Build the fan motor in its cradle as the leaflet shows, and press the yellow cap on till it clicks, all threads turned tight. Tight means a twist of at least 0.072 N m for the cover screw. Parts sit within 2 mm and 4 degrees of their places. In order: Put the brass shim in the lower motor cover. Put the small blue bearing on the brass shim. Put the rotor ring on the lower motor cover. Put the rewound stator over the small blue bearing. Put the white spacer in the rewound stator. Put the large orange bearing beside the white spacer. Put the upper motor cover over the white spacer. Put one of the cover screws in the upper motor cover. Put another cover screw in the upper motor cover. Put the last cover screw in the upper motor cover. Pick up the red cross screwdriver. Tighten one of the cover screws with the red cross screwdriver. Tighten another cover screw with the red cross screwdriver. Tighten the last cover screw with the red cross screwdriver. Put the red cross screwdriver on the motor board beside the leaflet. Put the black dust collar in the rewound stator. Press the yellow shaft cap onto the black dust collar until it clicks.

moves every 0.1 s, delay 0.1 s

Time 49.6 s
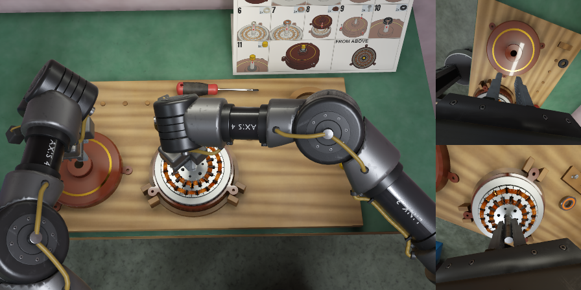C568 R483750340505600495572500569016e539667325 L428733341500600500491500600028e435655278

R501497499
R501499499
R500499499
R500499499
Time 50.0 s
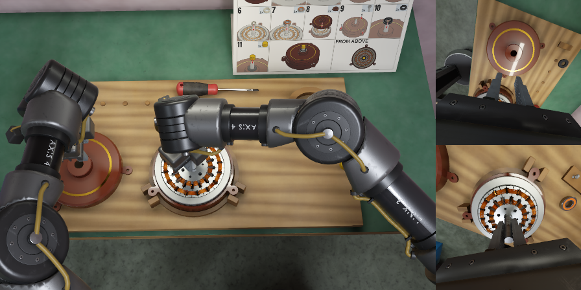C568 R483751340505600495572500569016e539667325 L428733341500600500491500600028e435655278

R501498499
hold
hold
hold
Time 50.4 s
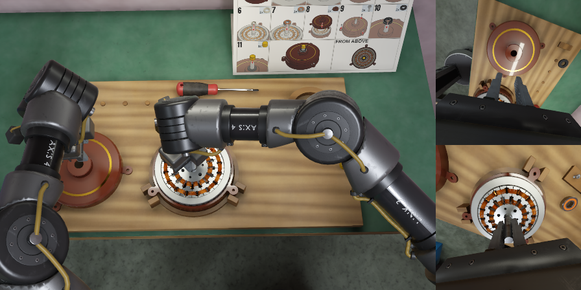C568 R483752340504600495572500569016e539668326 L428733341500600500491500600028e435655278

R500497499500498500500
R500497499500497500500
hold
hold
R501500499500500500522
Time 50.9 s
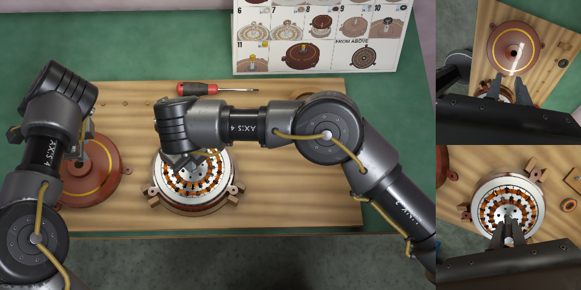C568 R483752340505600495571500571016e539667325 L428733341500600500491500600028e435655278

hold
hold
hold
hold
hold
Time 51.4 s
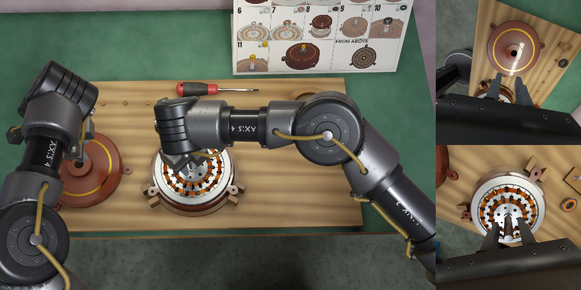C568 R484752340505600495571500571038e539667325 L428733341500600500491500600028e435655278

R500500500 L501500500500499500513
R500497500 L504502502500496500500
R500492500 L508504504500492500500
R500483500 L515509509500484500500
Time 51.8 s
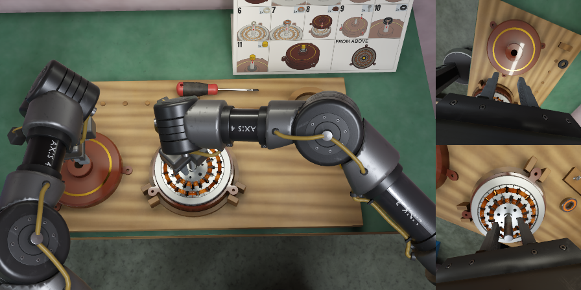C568 R484751340505600495571500571038e539667325 L429733341500600500487500599041e435655279

R501475500 L522514513500477500500e512509513
R504470502 L528518518500470500500e518513518
R508470506500499500500e509474495 L533521520500465500500e522518521
R516475513501498501500e518472502 L535522521500463500500e524519521
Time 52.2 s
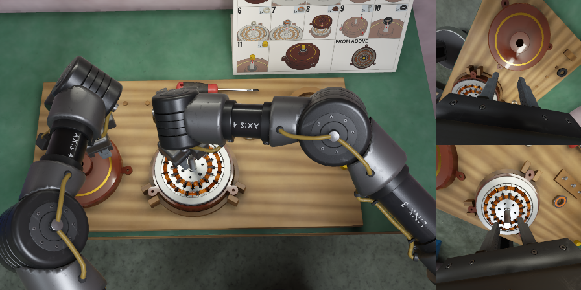C568 R484741340505600495571500571038e540662324 L438739347500600500454500589041e439659284

R525482521501497501500e527477511 L534522521500464500500e526520521
R534489528501497502500 L531519519500467500500e527519519
R539493532501497502500 L527517517500471500500e525515515
R541496532501496502500 L519512512500479500500
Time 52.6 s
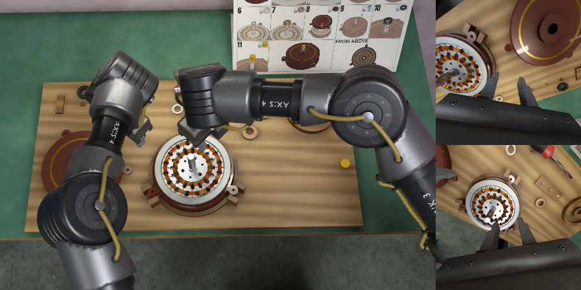C568 R495735349503600497568500574038e550652327 L451748355500600500418500557041e450667292

R540496532501496501500 L512508507501487500500
R536496529502496501500 L505503503501494500500
R531496525502497501500
R523497518501497501500 L500500500500500500500
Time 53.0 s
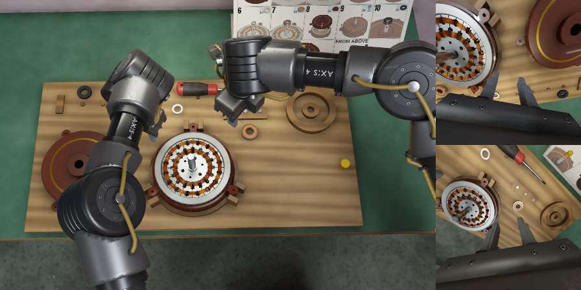C568 R511733362501600499563500577038e565649336 L456751358500600500410500543041e455671295

R515498512
hold
hold
R500500500
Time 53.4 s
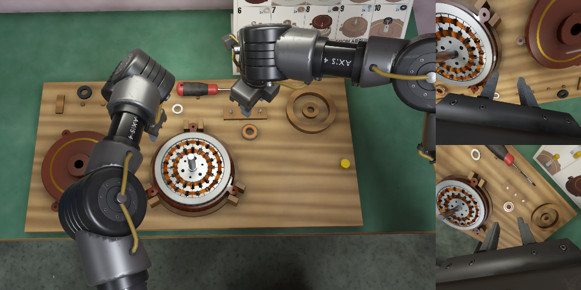C568 R516733366500600499562501579038e571648338 L456751358500600500410500543041e456671296

R500500500 L500499499
hold
hold
hold
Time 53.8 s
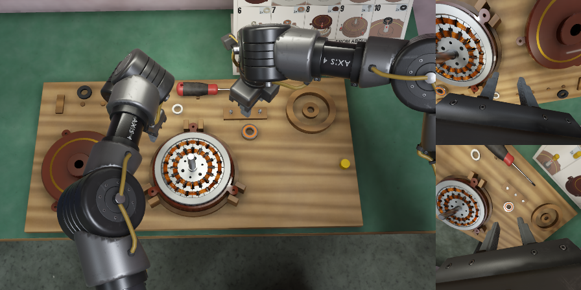C568 R516733366500600499562500578038e571648338 L456751358500600500410500543041e455671295

hold
R499500500
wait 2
R500500500
hold
R500500500
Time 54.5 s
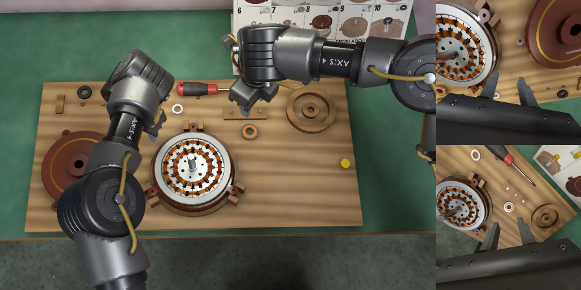C568 R516733366500600500562500578038e571648338 L456751358500600500410500543041e455671296

B503500495
B511500481
L501501502 B520499462
R502502504 B525499450
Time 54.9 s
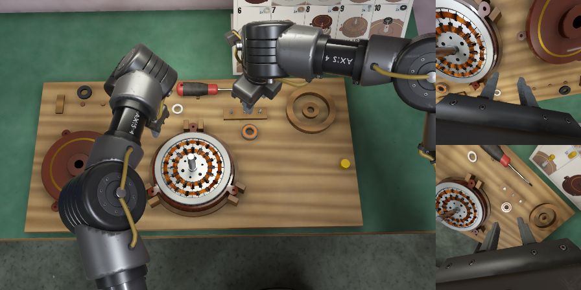C568 R518732369500600500564500577038e572649339 L459750362500600501411500545041e456671299

L503502504 B525499452
B518499465
hold
R497496494 L497497494
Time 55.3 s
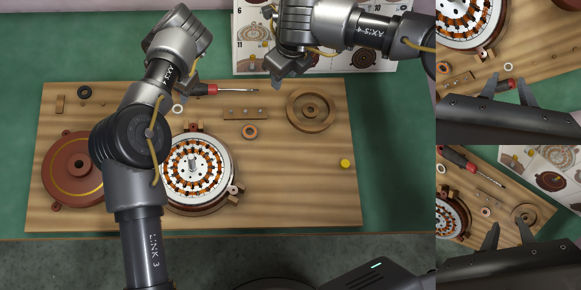C568 R534734383500600499573501568038e583648345 L474751383500600500417500556041e464671319

hold
hold
hold
hold
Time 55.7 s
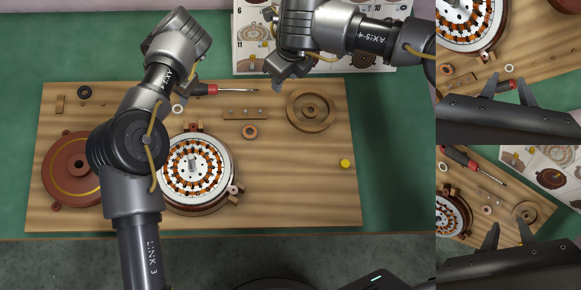C568 R533732380500600500573500569038e584648345 L473750381500600501417500556041e464671320

hold
hold
hold
hold
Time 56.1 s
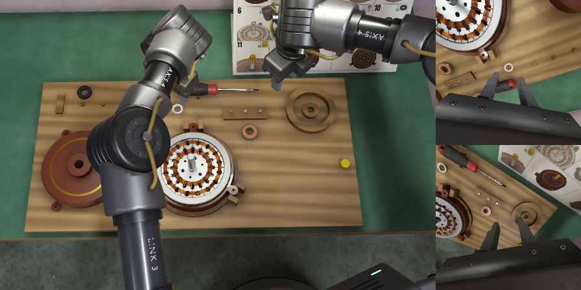C568 R533733381500600500573500569038e584648345 L473751381500600500417500555041e464671320

hold
L500506501
L500511499
L500518499
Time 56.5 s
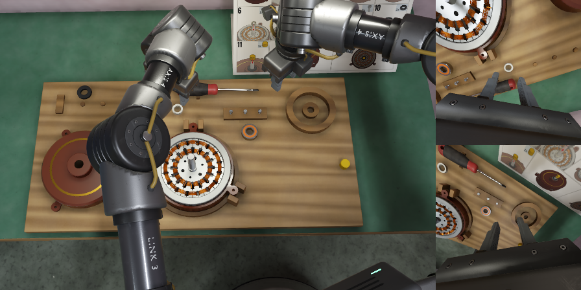C568 R533733381500600499573500569038e584648345 L473752381500600500417500555041e463671320

L499522500
L499526501
L499526501
L500524500
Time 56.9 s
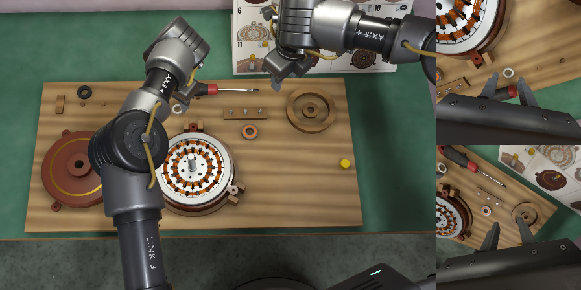C568 R533733381500600500573500569038e584648345 L473761381500600500417500555041e462677321

L500520499
L500513499
L500507500
L500503500
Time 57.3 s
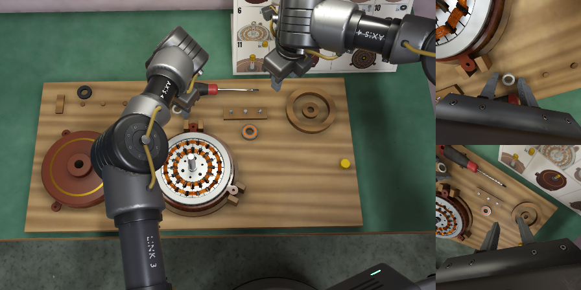C568 R533733381500600500573500569038e584648345 L473768381500600500417500555041e462682321

hold
hold
L500500500500500500460
hold
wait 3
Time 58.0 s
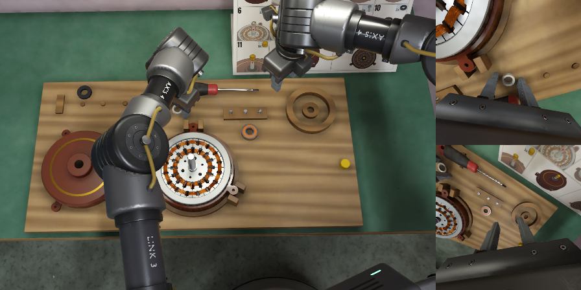C568 R533733381500600500573500569038e584648345 L473769381500600500417500555041e462683321

hold
hold
hold
L499499500
R504500498 L499497500
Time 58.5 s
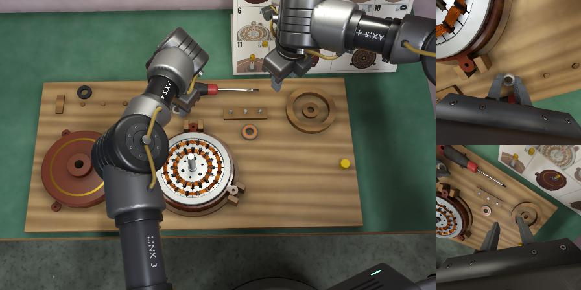C568 R533733381500600500573500569038e584648345 L473769381500600500417500555025e462683321

R510500495 L500494500
R520499490 L501488500
R530499486 L501481499
R538500482 L502475496
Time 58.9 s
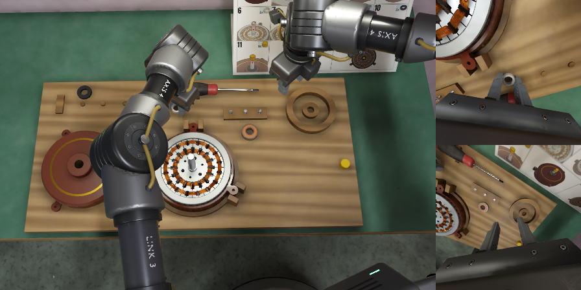C568 R538733378500600500573500569038e589647345 L472766381500600500417500555025e462681321

R543500479 L503472491
R544500478 L504470483
R544499478 L506469475e477467486
R544500478 L508468467e474462481
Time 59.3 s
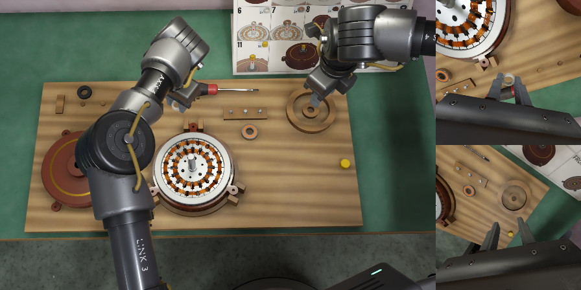C568 R555733370500600500573500569038e608645346 L474755377500600501417499555025e458673319

R543500479 L511469461e476461479
R540501481 L512470458e478463477
R535500483 L512471457e480469478
R525500488 L511477455e480476479
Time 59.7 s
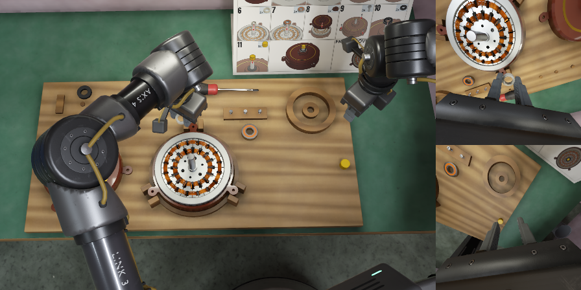C568 R572733362500600500573500569038e626644343 L478742361500600501417499555025e448658311

R515499493 L511483456e485476480
R506500496 L509493461e489482484
L508500469e491491490
L506504480
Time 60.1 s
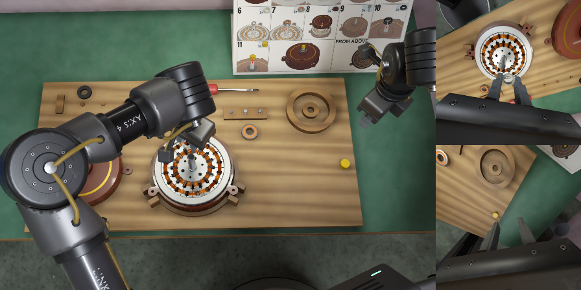C568 R578733359500600500573500569038e634644340 L482736345500600501417499555025e441648302

R500500501 L503504490
L501503496
hold
hold
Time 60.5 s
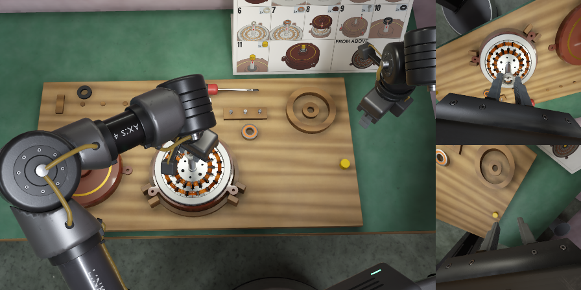C568 R578733359500600499573500569038e634644340 L483738341500600500417500555025e439648301

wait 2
L500502499
L500503498
L500506498
L499508498
